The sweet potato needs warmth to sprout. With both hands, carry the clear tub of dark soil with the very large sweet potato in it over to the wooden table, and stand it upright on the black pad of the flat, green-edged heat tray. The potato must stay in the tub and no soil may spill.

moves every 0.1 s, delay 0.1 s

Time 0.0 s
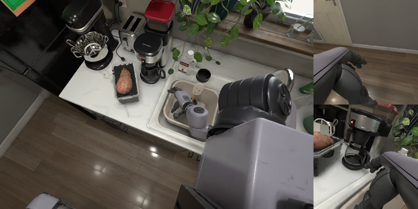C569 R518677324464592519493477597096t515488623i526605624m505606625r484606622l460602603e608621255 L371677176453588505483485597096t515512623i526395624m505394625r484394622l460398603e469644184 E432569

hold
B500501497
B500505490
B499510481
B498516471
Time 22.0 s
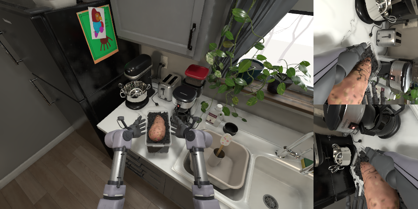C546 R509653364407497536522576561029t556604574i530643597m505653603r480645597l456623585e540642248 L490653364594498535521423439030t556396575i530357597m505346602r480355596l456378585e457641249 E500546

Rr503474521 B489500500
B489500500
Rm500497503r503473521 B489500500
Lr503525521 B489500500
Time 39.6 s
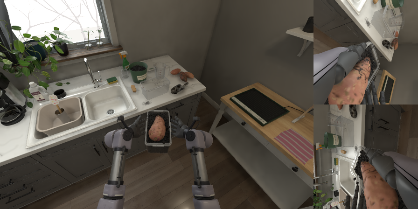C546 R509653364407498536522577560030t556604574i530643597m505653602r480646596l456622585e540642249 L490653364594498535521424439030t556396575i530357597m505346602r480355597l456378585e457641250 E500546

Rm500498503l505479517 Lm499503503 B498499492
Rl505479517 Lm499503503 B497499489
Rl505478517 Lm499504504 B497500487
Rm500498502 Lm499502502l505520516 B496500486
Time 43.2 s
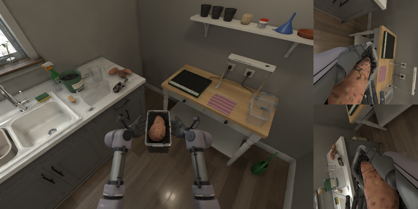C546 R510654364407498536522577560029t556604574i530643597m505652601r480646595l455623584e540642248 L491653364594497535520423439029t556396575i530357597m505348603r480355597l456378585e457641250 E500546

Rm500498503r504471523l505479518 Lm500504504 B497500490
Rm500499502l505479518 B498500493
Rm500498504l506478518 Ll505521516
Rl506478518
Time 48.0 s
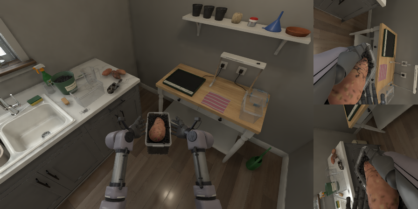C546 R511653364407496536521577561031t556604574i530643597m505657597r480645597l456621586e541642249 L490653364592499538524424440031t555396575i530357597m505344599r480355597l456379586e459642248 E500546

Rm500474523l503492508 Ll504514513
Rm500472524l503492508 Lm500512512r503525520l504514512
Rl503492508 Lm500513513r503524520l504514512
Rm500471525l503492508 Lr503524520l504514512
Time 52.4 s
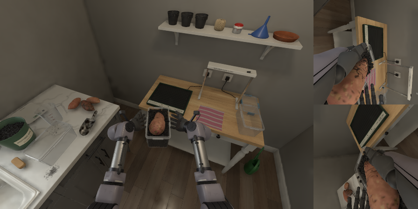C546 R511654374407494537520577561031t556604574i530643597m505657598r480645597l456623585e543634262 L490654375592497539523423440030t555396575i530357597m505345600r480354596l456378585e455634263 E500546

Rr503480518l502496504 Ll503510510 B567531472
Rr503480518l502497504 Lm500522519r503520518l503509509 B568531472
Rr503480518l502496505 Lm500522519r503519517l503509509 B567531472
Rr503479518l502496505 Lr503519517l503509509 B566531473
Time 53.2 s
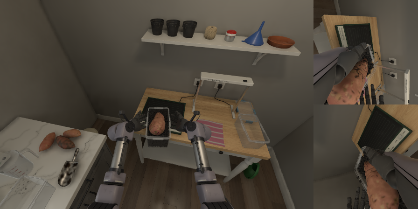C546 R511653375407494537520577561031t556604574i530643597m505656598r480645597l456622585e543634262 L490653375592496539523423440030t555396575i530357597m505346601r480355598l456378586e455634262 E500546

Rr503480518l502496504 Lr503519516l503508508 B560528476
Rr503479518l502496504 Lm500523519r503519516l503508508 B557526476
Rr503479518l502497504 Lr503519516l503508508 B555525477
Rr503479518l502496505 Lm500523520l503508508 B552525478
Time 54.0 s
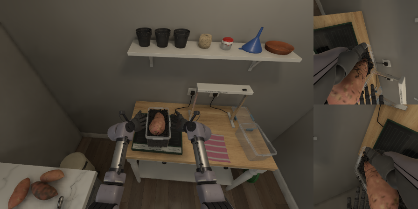C546 R511653374407494537520577561031t556604574i530643597m505656598r480645597l456622586e544634259 L490653375592497539523423440030t555396575i530357597m505346601r480356598l456378586e456634259 E500546

Rr503479518l502497504 Ll503508508 B535517485
Rr503479518l502497504 Lr503518516l503508508 B532516487
Rr503479518l502497504 Lr503518516l503508508 B528514489
Rr503479518l502497504 Lr503518516l503508508 B523511491
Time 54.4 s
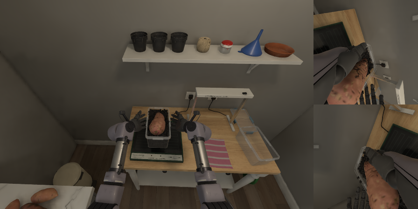C546 R511653374407494537520577561031t556604574i530643597m505656598r480645597l456622585e544634259 L490653375592496539523423440030t555396575i530357597m505346601r480355597l456378585e456634259 E500546

Rl502498503 Lm500524520l503508508 B518508492
Rl502497503 Lr503518517l503508509 B514507493
Rl502497504 Lm500525520r503518517l503508509 B510505495
Rl502497504 Lm500525521r503518517l503508509 B506503498
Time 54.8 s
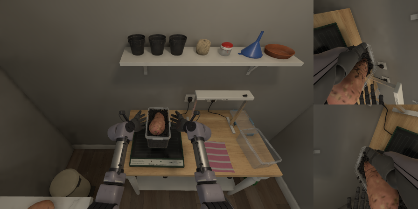C546 R511653374407494537520577561031t556604574i530643597m505657598r480645597l456623585e544634259 L490653375592496539523423440030t555396575i530357597m505346601r480355597l456378585e456634259 E500546

Rr503479518l502496504 Lr503518517l503508509
Rr503479518l502495505 Lm500525520r503518516l503508508
Rl502495504 Lr503519517l503508508
Rr503479518l502497503 Lm500526521r503519517l503508508
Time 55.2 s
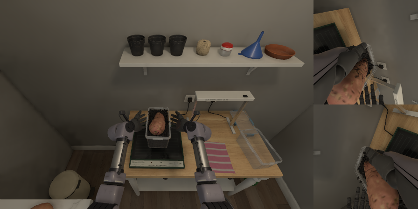C546 R511654374407494538520577561031t556604574i530643597m505656598r480645597l456622586e544634259 L490653375592496539523423440030t555396575i530357597m505346601r480355597l456378586e456634259 E500546

Rr503479518l502497503 Lr503518516l503507507
Rr503479518l502498503 Ll503507507
Rr503479518l502498503 Ll503507507
Rr503479518l502498503 Lr503518515l503507507
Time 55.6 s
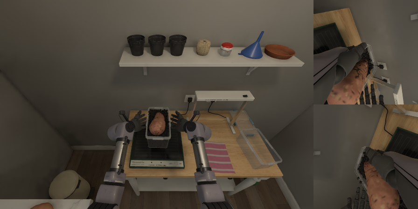C546 R511653374408494538520577561031t556604574i530643597m505657598r480645597l456622585e544634259 L490653375592496540523423440030t555396575i530357597m505347602r480356598l456379586e456634259 E500546

Rr503479518l502497504 Ll503507507
Rr503479518l502496505 Ll503507507
Rr503479518l502496505 Ll503507508
Rr503479518l502497504 Lr503518515l503508508
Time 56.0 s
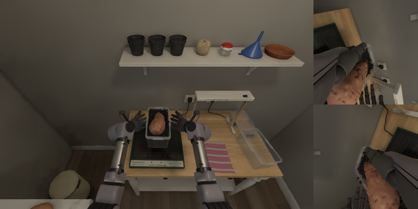C546 R511653374408494538520577561031t556604574i530643597m505656598r480645597l456622585e544634259 L490653375592496540523423440030t555396575i530357597m505346602r480356598l456378585e456634258 E500546

R476485503r503479518l502497504 L524486503l503507508
R476489503r503479518l502497504e498499507 L524490503l503507508e502500505
R475496503r503479518l502496504e498507506 L524497503r503518515l503507507e502508505
R475504502l502496504e498513506 L524505503r503518516l503507507e502514505
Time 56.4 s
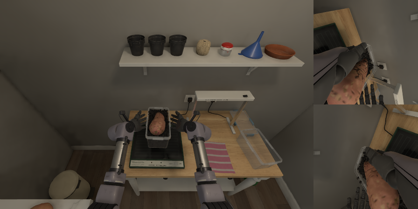C546 R511653375407494538520577561031t556604574i530643597m505656598r480645597l456622585e544635259 L490653375592496540523424440030t555396575i530357597m505347602r480357598l456378586e456635258 E500546

R475509502l502496504e499515506 L524510502l503507507e502516505
R476511502r503479518l502497504e499514507 L524512503r503517516l503507507e501516505
R476507503r503479518l502496505e499513507 L524509503m500526521r502516515l503507507e501515505
R476504503r503479518l502496504e498513507 L524505504r502516515l503507507e502514505
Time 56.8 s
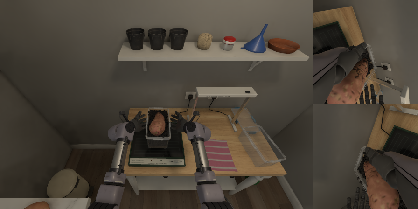C546 R511655374407494537520577561031t556604574i530643597m505656598r480645597l456622585e544634259 L490655375592497540523423440030t555396575i530357597m505346602r480356598l456378585e456634259 E500546

R475502503r503479518l502497504e498513507 L524503504r503517516l503507508e502514505
R475504503l502497504e498513507 L524505503r503517516l503508508e502515505
R475505503l502497504e498513507 L524506503r503517516l503508508e502515505
R476505503l502497504e498514507 L524505503l503507508e502515505
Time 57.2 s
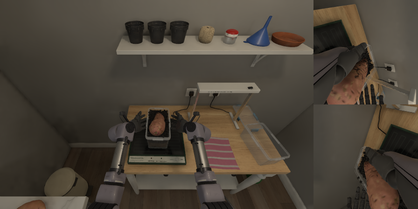C546 R511655374407494538520577561031t556604574i530643597m505656598r480645597l456622585e544634259 L490655375592496540523423440030t555396575i530357597m505346601r480355597l456378585e456634259 E500546

R476504503l502497504e498514507 L524504503l503507508e502515505
R475502503l502497504e498514506 L524503504r503517515l503507509e502515505
R475497503l502496504e497514506 L524499503l503508508e503515505
R475491503l502496504e498506506 L524492503r503517515l503508508e503507505
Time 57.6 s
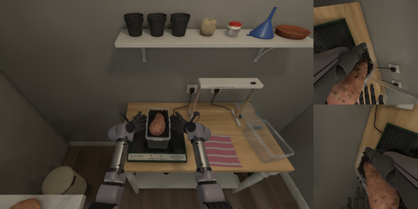C546 R511654374407494538520577561031t556604574i530643597m505656598r480645597l456623585e544635259 L490654375592496540523423440030t555396575i530357597m505346601r480355597l456377585e456635259 E500546

Rl502496504 Lr502517515l503508508
Rr503479518l502497504 L524483505r502516514l503507507
Rr503479518l502497504 Lm500525521r502515514l503507507
Rr503479518l502497504 Lr502515514l503507506
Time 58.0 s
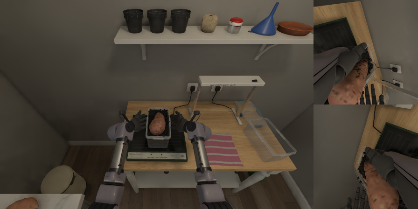C546 R511653375407494537520577561031t556604574i530643597m505657598r480645597l456622585e544634259 L490653375592497539523423440029t555396575i530357597m505347602r480357599l456379586e456634259 E500546

Rr503479518l502497504 Lr502515513l503507506
Rr503479518l502497503 Lr502515513l503507506
R475484504r503479518l502497503 L524486505m500524520r502514513l503506505
R475490509l502497503 L524491509r502514513l503506505
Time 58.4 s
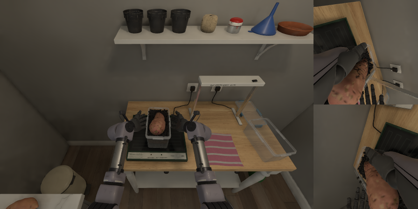C546 R511654374407495537520577561031t556604574i530643597m505657598r480645597l456622586e544634259 L490653375592497539523423440029t555396575i530357597m505347602r480357599l456379586e456634259 E500546

R475497514m499469526r503479518l502497503 L523498514r502513513l502505504
R475501512r503479518l502498503 L522501514502504487500m500524520r502514513l502505503
R477502508r503479518l502498503 L521502510r502514513l502504502
R479502504r503479518l502498503 L520503505r502513513l502504502
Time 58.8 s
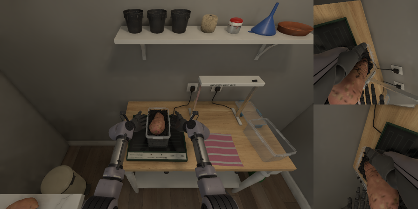C546 R511659378407494537519577561031t556604574i530643597m505656599r480644598l456621586e545628264 L489659379592496539522424440030t555396575i530357597m505346601r480355597l456378585e453629264 E500546

R481503501r503480516l502498503 L518503503m500524520r502514514l502503502
R483501500m499471523r503483514l502499502 L517502501r502515514l502504504
R483502498m499473520r502484513l501501499 L517504499m500523518r502513512l502502503
R482500496m499474518r502485511l500502497 L516501498r502513511l501499500
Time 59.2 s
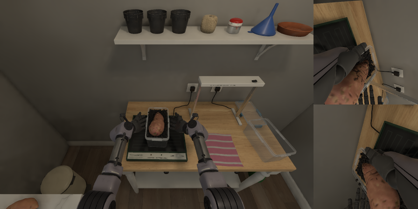C546 R512664380408492538518577561027t556604574i530643597m505647609r481638604l456620588e547624268 L489663381591494540522424439028t555396575i530357597m505350605r480358601l456380585e452627266 E500546

Rm499480513r502486511 Lr502512510l502502503
Rm499486509r502489508l500502498 Lm500519514r502511509l501500501
Rm499489508r502492507 Lm500518513r502509508l501500501
Rm499491507r501493506 Lm500515511r502509507l501500502
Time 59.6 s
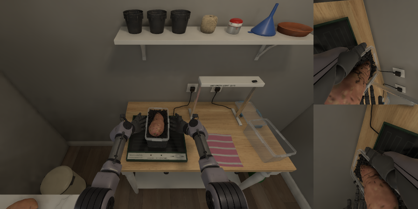C546 R513665381407493537518577561024t556604574i530643597m505641613r481635606l456622585e548622269 L488664381592494540521424439026t555396575i530357597m505355610r480360603l456380586e451626267 E500546

R482492493m499492506r501494505 L515495495m500513510r501507506l502501502
R491493493m499493505r501495504 L506496495m500512509r501507506l502502503
R502495493m499494505r501496503 L495497496m500511508r501507506l502502502
R513496494m499496503r501498503 L485497496m500509507r501505505l501501501
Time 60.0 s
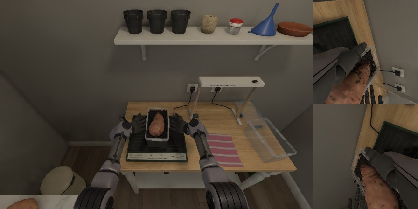C546 R514665380407490536515578561025t556604574i530643597m505643612r481636605l456622585e550622270 L487664380592491538518423439025t555396575i530357597m505355610r481361603l456380588e449625267 E500546

R521496494m499498502r501499502 L478497496r501504503l500499499
R524495491m499497502r500505496 L476496493m499505504r500497498l500497497
R520494486m499502498r499506494 L480495486m500496497r499492493
R515492476m500508493r499506494 L486491476m500490492r499492492
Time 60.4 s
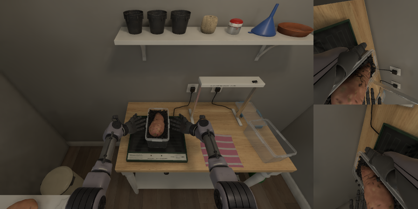C546 R522663377407484533509577563023t556604574i530643597m505640614r481637605l456622585e556628265 L479663378592486536513422438021t555396575i530357597m505363616r481363606l456379586e443631263 E500546

R510485470m500511490r499506494 L490485471m500490492r499494493
R506477465m500509491 L493477465m500490491
R505471460m500506494r500502497 L494471460m500493493r500498498
R503469457m500503497 L497469457
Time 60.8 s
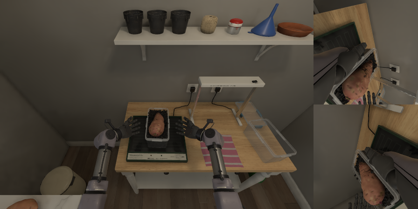C546 R526656366407484533509578563028t556604574i530643597m505651605r480645598l456622585e557641251 L474656367592486536513422439027t556396575i530357597m505351607r480356598l456378586e442642251 E500546

R501468457 L499468457
R500472462r500499500 L500472462m500499499
R500477468r500503496 L501476468
R500482476 L501482477
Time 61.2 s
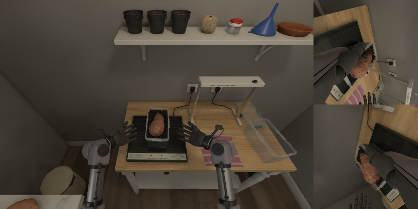C546 R526642346407484533509578562030t556604574i530643597m505654602r480641603l456622585e557652232 L473642347592486537513422439030t555396575i530357597m505347602r480355597l456378586e444652233 E500546

R499489484 L500489485
R499494493 L500495493
R500498498 L500498498
Rr500499500
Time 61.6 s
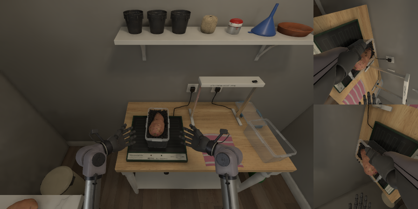C546 R526638340407484533508578563030t556604574i530643597m505654602r480642601l456622585e558653229 L473638341592486536512422439030t555396575i530357597m505346602r480355597l456378586e444653230 E500546

Rr500503496
L500500500
hold
hold
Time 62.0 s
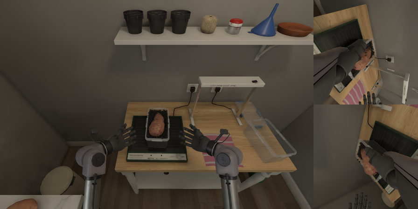C546 R526638340407483532508577563030t556604574i530643597m505654602r480641602l456622585e558653229 L473638341592486536512422438030t555396575i530357597m505346602r480355597l456378586e444653230 E500546

hold
hold
hold
hold
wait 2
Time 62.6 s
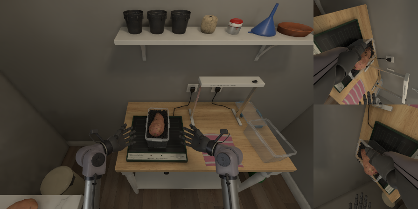C546 R526638340407483532508577563030t556604574i530643597m505654602r480642601l456622585e558653229 L473638341592486536512422438030t555396575i530357597m505346602r480355597l456378586e444653230 E500546

hold
hold
Rr500499500
Rr500503496
hold
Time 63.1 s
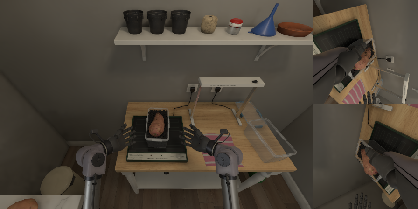C546 R526638340407483532508577563030t556604574i530643597m505654602r480641602l456622585e558653229 L473638341592486536512422438030t555396575i530357597m505346602r480355597l456378586e444653230 E500546

done
